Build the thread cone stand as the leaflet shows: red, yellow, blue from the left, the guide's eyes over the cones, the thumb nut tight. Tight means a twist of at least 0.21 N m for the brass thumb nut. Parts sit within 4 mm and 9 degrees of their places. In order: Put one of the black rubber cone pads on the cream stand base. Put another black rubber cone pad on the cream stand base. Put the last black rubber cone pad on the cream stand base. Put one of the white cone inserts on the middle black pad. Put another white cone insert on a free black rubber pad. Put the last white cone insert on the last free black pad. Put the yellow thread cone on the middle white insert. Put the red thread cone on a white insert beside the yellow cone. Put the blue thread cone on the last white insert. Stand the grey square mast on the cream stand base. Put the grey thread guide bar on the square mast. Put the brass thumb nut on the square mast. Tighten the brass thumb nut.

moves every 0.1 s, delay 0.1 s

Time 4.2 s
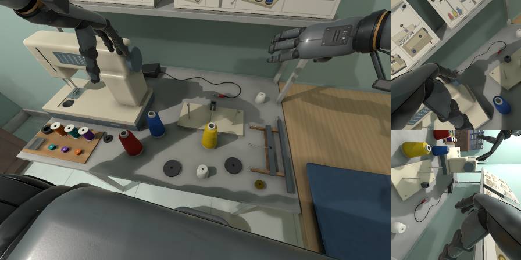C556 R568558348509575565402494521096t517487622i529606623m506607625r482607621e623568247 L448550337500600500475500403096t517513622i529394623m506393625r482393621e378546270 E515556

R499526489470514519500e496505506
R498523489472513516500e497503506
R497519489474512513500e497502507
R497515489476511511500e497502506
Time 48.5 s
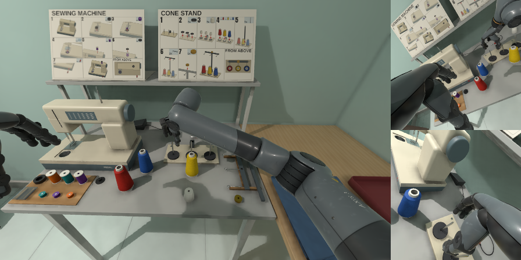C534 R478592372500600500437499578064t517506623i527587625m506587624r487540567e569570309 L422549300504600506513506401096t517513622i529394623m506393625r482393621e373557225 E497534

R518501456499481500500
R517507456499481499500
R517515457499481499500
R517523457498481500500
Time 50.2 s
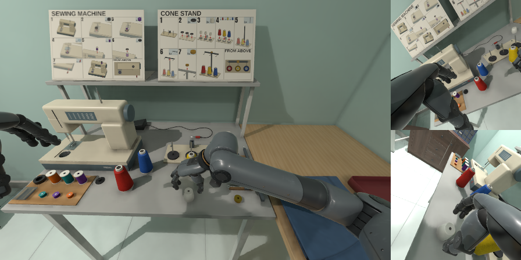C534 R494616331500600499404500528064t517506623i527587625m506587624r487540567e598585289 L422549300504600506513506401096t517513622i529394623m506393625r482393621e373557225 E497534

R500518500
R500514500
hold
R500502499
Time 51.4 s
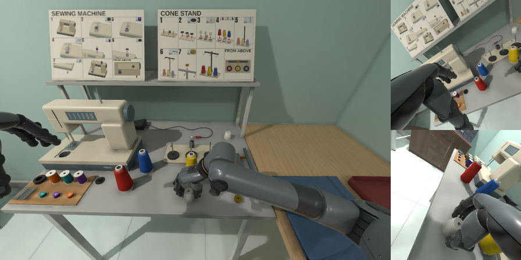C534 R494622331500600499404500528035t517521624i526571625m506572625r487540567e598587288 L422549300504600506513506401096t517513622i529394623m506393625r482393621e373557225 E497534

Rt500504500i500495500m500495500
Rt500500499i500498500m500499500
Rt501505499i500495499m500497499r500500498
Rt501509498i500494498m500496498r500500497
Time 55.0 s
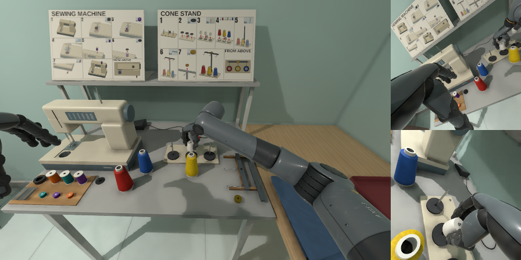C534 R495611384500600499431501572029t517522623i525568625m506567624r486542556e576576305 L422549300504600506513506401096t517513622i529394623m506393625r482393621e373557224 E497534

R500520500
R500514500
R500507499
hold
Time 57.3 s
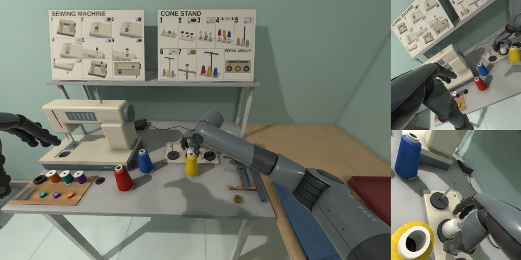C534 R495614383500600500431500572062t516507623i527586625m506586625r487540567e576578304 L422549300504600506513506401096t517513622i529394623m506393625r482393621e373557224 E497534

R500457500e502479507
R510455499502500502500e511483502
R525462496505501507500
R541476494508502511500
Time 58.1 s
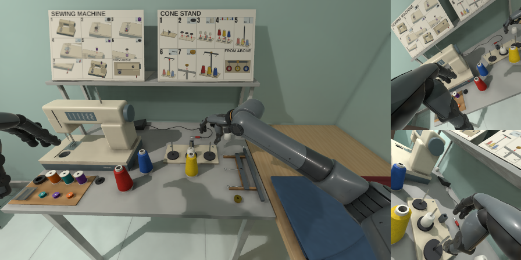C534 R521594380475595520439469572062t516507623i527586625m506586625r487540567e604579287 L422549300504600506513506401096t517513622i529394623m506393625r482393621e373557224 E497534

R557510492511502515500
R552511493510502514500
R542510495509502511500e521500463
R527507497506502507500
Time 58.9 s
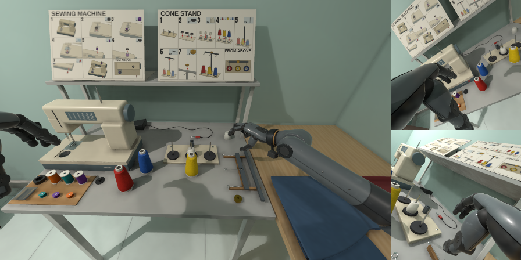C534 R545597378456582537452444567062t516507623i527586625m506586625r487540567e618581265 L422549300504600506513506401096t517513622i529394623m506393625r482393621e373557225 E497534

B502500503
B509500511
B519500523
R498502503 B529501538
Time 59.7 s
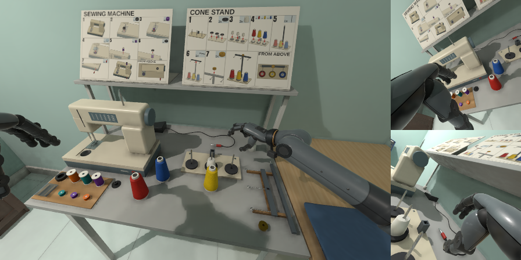C534 R545597378456582537452444567062t516507623i527586625m506586625r487540567e618581265 L422549300504600506513506401096t517513622i529394623m506393625r482393621e372558225 E497534

R499501501 L499500501 B562505577
B565506579
B566506580
R498499500 B565506578
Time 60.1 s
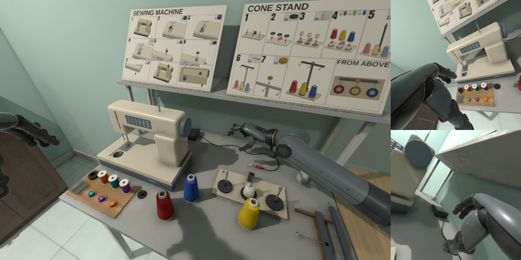C534 R545598378456582537452444567062t516507623i527586625m506586625r487540567e617581265 L421549300504600506513506401096t517513622i529394623m506393625r482393621e372558224 E497534

B562505573
B558505568
B553504562
R501499498 B547504554
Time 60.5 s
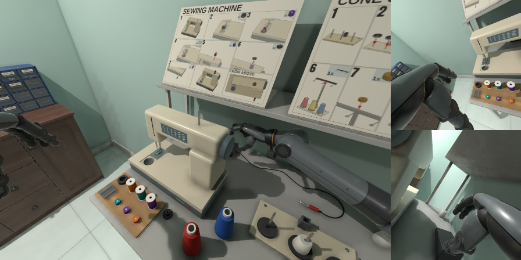C534 R545598378456582537451444567062t516507623i527586625m506586625r487540567e619581260 L421549300504600506513505401096t517513622i529394623m506393625r482393621e373557224 E497534

B539503544
B530502534
L501499498 B520502521
R502498498 B510501510
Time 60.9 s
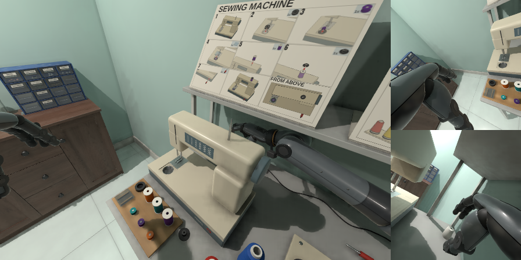C534 R545598378457582536451444568062t516507623i527586625m506586625r487540567e618581264 L422549300504600506513505401096t517513622i529394623m506393625r482393621e373557224 E497534

R503498498 L502499498
hold
R500499498
hold
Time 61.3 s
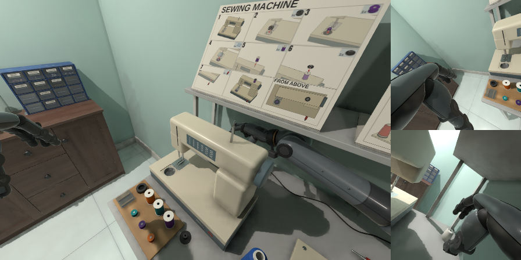C534 R545597378456582537452444567062t516507623i527586625m506586625r487540567e618581265 L422549300504600506513506401096t517513622i529394623m506393625r482393621e372557225 E497534

hold
hold
hold
hold
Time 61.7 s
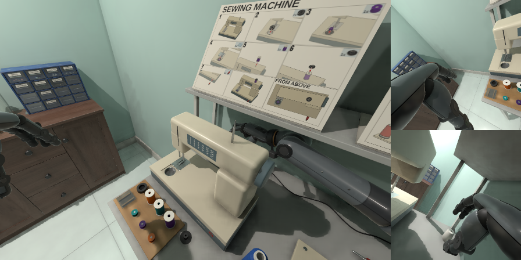C534 R545598378456582537452444567062t516507623i527586625m506586625r487540567e618581265 L422549300504600506513506401096t517513622i529394623m506393625r482393621e373557225 E497534

hold
R499501502
R496503509499501498500
R493506518499503496500
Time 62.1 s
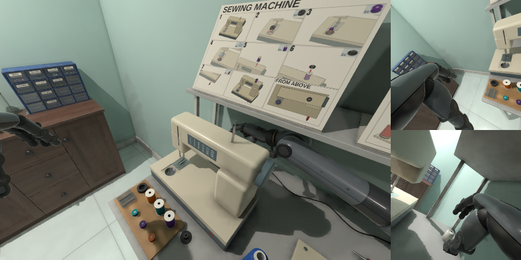C534 R544598379457583537451445568062t516507623i527586625m506586625r487540567e617581267 L422549300504600506513506401096t517513622i529394623m506393625r482393621e373557225 E497534

R490510527498504495500
R487512533497505494500
R486513534498505493500
R486513533498505493500
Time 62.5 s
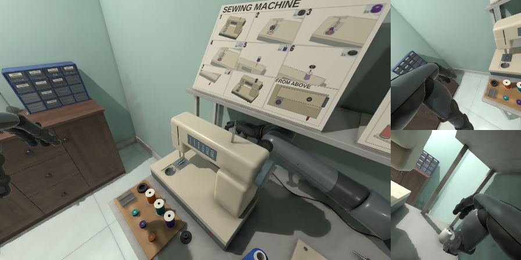C534 R540603392467587536451452573062t516507623i527586625m506586625r487540567e608585279 L422549300504600506513506401096t517513622i529394623m506393625r482393621e373557224 E497534

R488513531498505494500
R489513528499505494500
R491512523499504495500
R493509517499503496500
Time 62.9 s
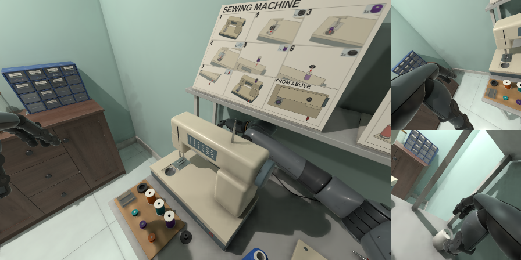C534 R535609404477591535452458577062t516507623i527586625m506586625r487540567e597586289 L422549300504600506513506401096t517513622i529394623m506393625r482393621e373557224 E497534

R497504509
hold
R500499500
hold
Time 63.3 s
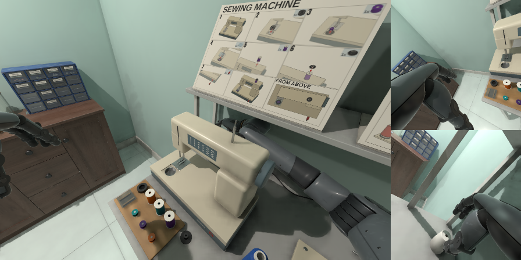C534 R534610407479591535452459578062t516507623i527586625m506586625r487540567e594586291 L422549300504600506513506401096t517513622i529394623m506393625r482393621e373557225 E497534

R500501500
R501506501496500498500
R501513502493500496500
R500519502490500494500
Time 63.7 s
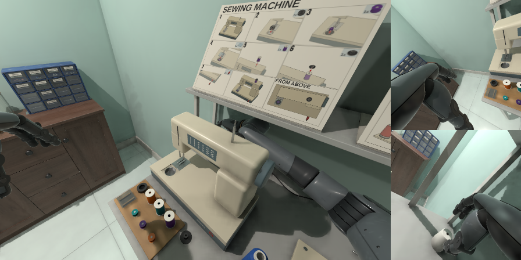C534 R534614407482594528451467580062t516507623i527586625m506586625r487540567e593585293 L422549300504600506513506401096t517513622i529394623m506393625r482393621e373557225 E497534

R499524501489500493500
R500521501492500495500
R500516501495501497500
R501508500
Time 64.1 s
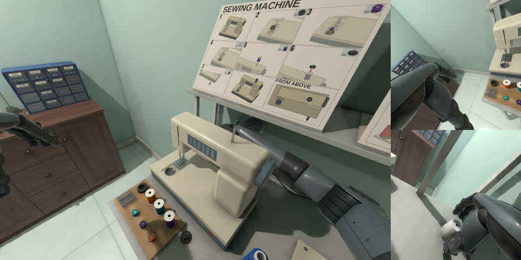C534 R535622407489598518449479583062t516507623i527586625m506586625r487540567e589583296 L422549300504600506513506401096t517513622i529394623m506393625r482393621e373557224 E497534

R500502500
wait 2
Rt500506500i500495500m500494500
Rt500512500i499489500m500489500
Rt500512500i499489500m500488500
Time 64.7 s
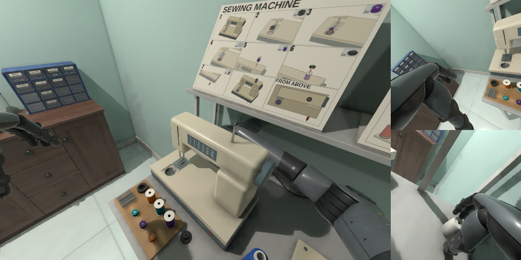C534 R535622407489598518449479584056t516510623i527583625m506583625r487540567e588584296 L422549300504600506513506401096t517513622i529394623m506393625r482393621e373557224 E497534

Rt500511500i499488500m500488500
Rt501509500i499494500m500493500
Rt500508500i499494500m500495500
Rt501500500i500497500m500499500
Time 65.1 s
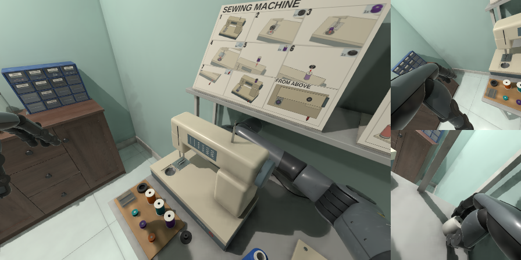C534 R535622407489598518449479584032t517522624i526571625m506570625r487540567e588584296 L422549300504600506513506401096t517513622i529394623m506393625r482393621e373557225 E497534

Rt501505499i500494499m500496499r500500498
Rt501511497i499492498m500494498r500500497
Rt501514496i499492497m500494497r500500497
R500496500502500501500t501516496i499490497m500492497r500500497
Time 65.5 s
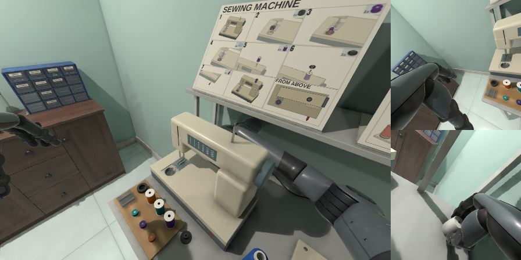C534 R535622407489598518449479584029t516523623i526569625m506568624r487540564e588584296 L422549300504600506513506401096t517513622i529394623m506393625r482393621e373557225 E497534

R500488499506499504500i499490498m500492498r500500497
R501482497510499506500r500500497
R500480495512499508500m500493498r500500497
R497477490512496508500
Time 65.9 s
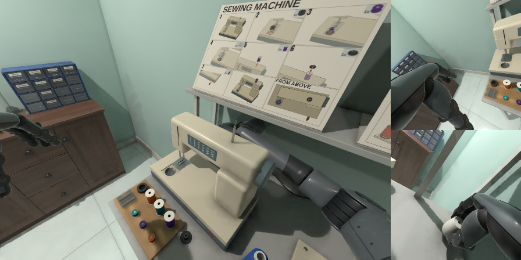C534 R534616406481594530451465580028t516522623i525568625m506567624r487540560e593586292 L422549300504600506513506401096t517513622i529394623m506393625r482393621e373557225 E497534

R493474483511492508500t502517496r500501497
R490472478510490507500
R490470476509489506500
R490473478507489506500r500501499
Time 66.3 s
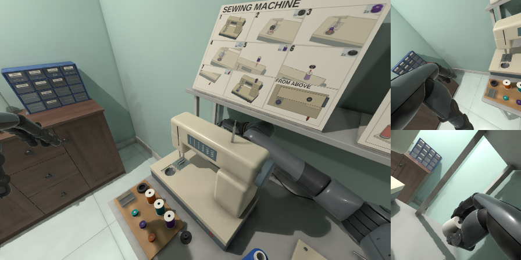C534 R530603398467585541446448566028t516523623i525568625m506567624r487541557e601586285 L422549300504600506513506401096t517513622i529394623m506393625r482393621e373557225 E497534

R492479483505491505500
R495487489503494503500e509491497
R497494495
hold
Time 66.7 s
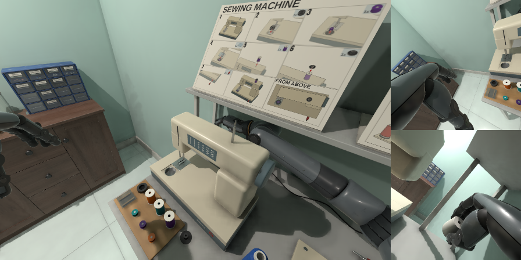C534 R528597393460581542443442558028t516523623i525568625m506567624r487542557e605583283 L422549300504600506513506401096t517513622i529394623m506393625r482393621e373557225 E497534

hold
hold
B499500497
B496500490
B492500479
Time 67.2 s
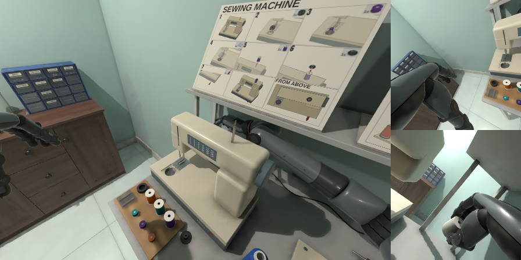C534 R528597393460582542443442558028t516523623i525568625m506567624r487542557e606583282 L422549300504600506513506401096t517513622i529394623m506393625r482393621e373557225 E497534

R502500499 B487500469
L502499499 B484500462
R502499499 B481501455
R501499499 B478501447
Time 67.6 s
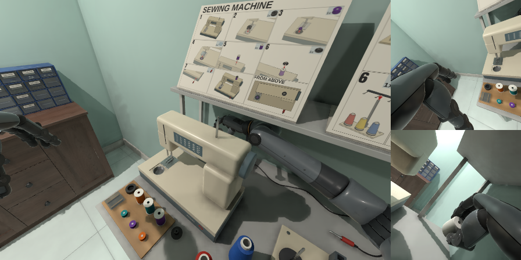C534 R528597393460582542443442558028t516523623i525568625m506567624r487542557e607583279 L422549300504600506513506401096t517513622i529394623m506393625r482393621e373557226 E497534

L500500500 B475501439
B473501435
R501499499 L501499499 B472501431
B471501427
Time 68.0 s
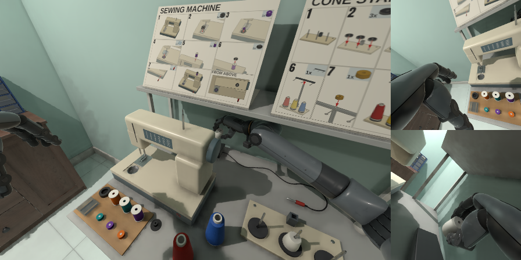C534 R528597393460581542443442558028t516523623i525568625m506567624r487542557e607583278 L422549300504600506513506401096t517513622i529394623m506393625r482393621e373557227 E497534

B470501425
B471501425
R500499499 B472501426
B473501429
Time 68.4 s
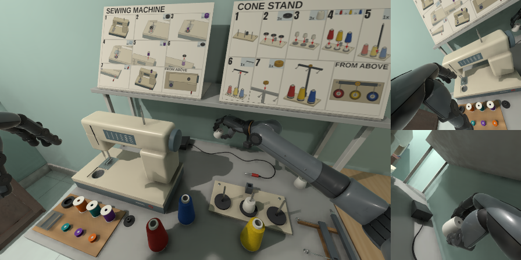C534 R528597393460581542443442558028t516523623i525568625m506567624r487542557e607583278 L422549300504600506513506401096t517513622i529394623m506393625r482393621e373557227 E497534

B475501433
B478501440
B480501447
B483501455
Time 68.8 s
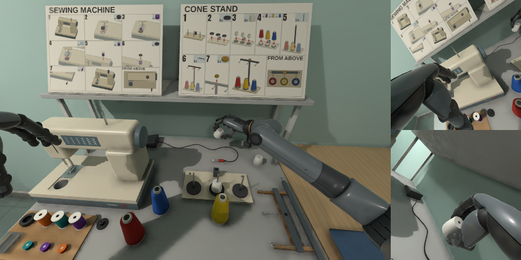C534 R528597393460581542443442558028t516523623i525568625m506567624r487542557e607583280 L422549300504600506513506401096t517513622i529394623m506393625r482393621e373557226 E497534

R498500500 B487500464
L499500500 B491500475
R498501501 B495500485
R498500502 L498501500 B497500497
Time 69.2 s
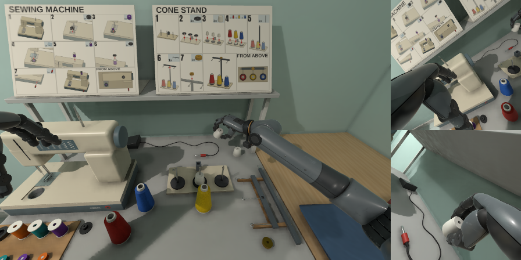C534 R528597393460581542443442558028t516523623i525568625m506567624r487542557e605583282 L422549300504600506513506401096t517513622i529394623m506393625r482393621e372557225 E497534

B492500513
B482500532
R498498497 L499499496 B472499551
B466498566
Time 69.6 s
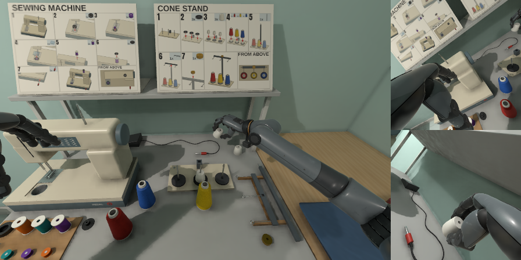C534 R528597393460582541443442558028t516523623i525568625m506567624r487542557e603583282 L422549300504600506513505401096t517513622i529394623m506393625r482393621e372557219 E497534

R497497497501499500500 L498499496 B464497572
R499500500 L499500499 B465497568
R501502501500500500500 B469498557
R502501501 B477498541
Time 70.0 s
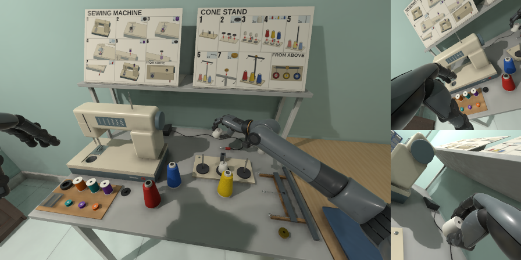C534 R527597393459581542442442557028t516523623i525568625m506567624r487542557e604583284 L422549300504600506513506401096t517513622i529394623m506393625r482393621e373558221 E497534

R502501501 L502499502 B488499522
R502501502
R503503503 L502501505
L502501503
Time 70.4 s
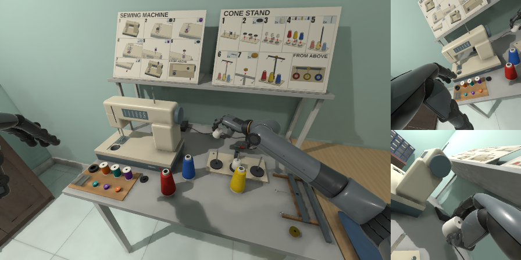C534 R528597393460581542442442557028t516523623i525568625m506567624r487542557e606583283 L422549300504600506513506401096t517513622i529394623m506393625r482393621e373557225 E497534

hold
hold
hold
hold
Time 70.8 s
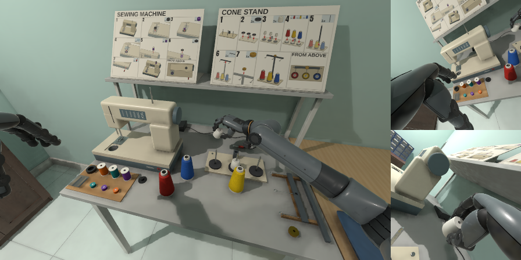C534 R528597393459581542442442557028t516523623i525568625m506567624r487542557e605583283 L422549300504600506513506401096t517513622i529394623m506393625r482393621e373557225 E497534

hold
hold
R500499498 B500500500
R498498493497502498500
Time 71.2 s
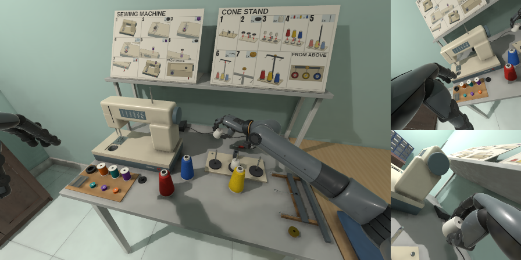C534 R528597393459581542442442557028t516523623i525568625m506567624r487542557e605583283 L422549300504600506513506401096t517513622i529394623m506393625r482393621e373557225 E497534

R496498488494504496500
R495496481492505494500
R494495477491507492500
R493494475490508492500
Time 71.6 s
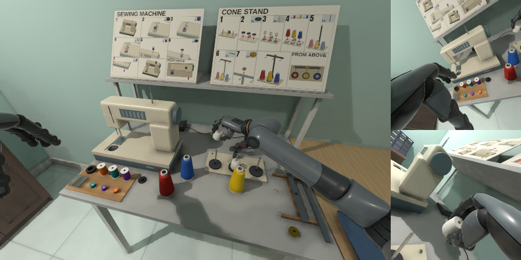C534 R526596386467587536442451566028t516523623i525568625m506567624r487542557e607583281 L422549300504600506513506401096t517513622i529394623m506393625r482393621e373557224 E497534

R492495475489507492500
R492495476489507492500
R493495476490507492500
R495497480492506493500
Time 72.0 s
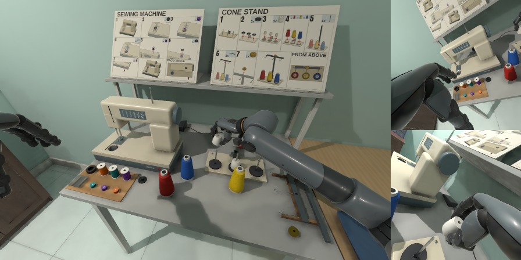C534 R524594375482595525446469578028t516523623i525568625m506567624r487542557e606581283 L422549300504600506513506401096t517513622i529394623m506393625r482393621e373557225 E497534

R496498485494504495500
R498500492496502497500t503517497r500501499
hold
R500500500
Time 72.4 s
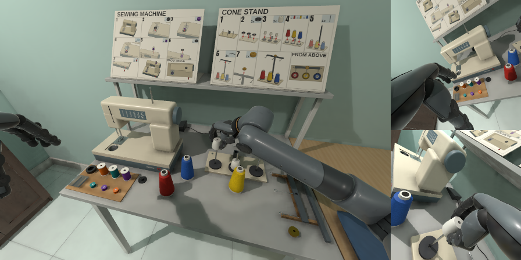C534 R523594370489598518448479583028t516523624i525568625m506567624r486543556e606579284 L422549300504600506513506401096t517513622i529394623m506393625r482393621e373557225 E497534

hold
R500500499
R500504498
R500509497
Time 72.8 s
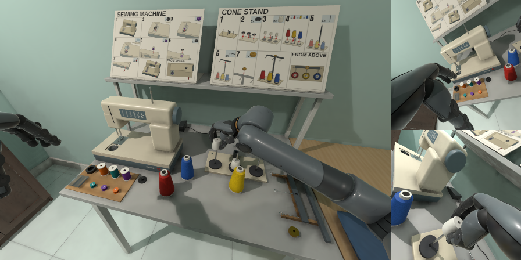C534 R523594369489598518448479583028t517523624i525568625m506567624r486543556e606580284 L422549300504600506513506401096t517513622i529394623m506393625r482393621e373557225 E497534

R500510498
R500510499
R501515500
R500521500
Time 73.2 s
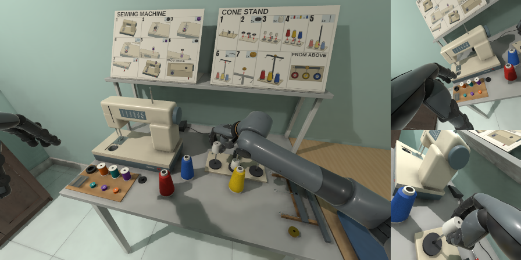C534 R523600369489598518448479583028t517523624i525568625m506567624r486543556e606582282 L422549300504600506513506401096t517513622i529394623m506393625r482393621e373557225 E497534

R500525500
R500528500
R500528500
R500526499
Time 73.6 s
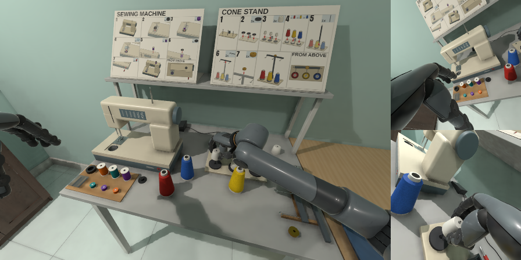C534 R523611369489598518448479583028t517523624i525569625m506567624r486543556e606587280 L422549300504600506513506401096t517513622i529394623m506393625r482393621e373557224 E497534

R500520499
R500514499
R500507500
hold
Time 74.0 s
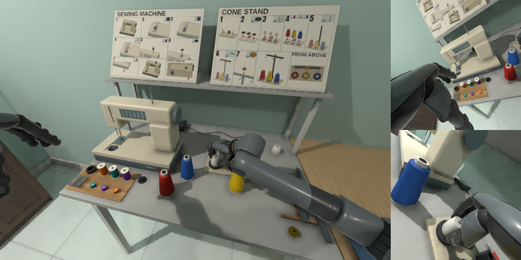C534 R523617369489598518448479583028t517523624i525569625m506567624r486543556e605589278 L422549300504600506513506401096t517513622i529394623m506393625r482393621e373557225 E497534

Rt501516496m500494499
hold
Rt501512497i500493498m500495498
Rt501504499i500498499m500498499
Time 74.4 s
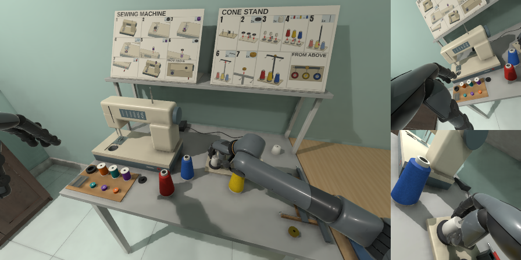C534 R523617369489598518448479583029t516523624i525569625m506567625r486543556e605589278 L422549300504600506513506401096t517513622i529394623m506393625r482393621e373557225 E497534

Rt501500500i500501500m500500499
Rt501499500i500501500m500501500
Rt500498500i500502500m500502500
Rt500498500i500502500m500502500
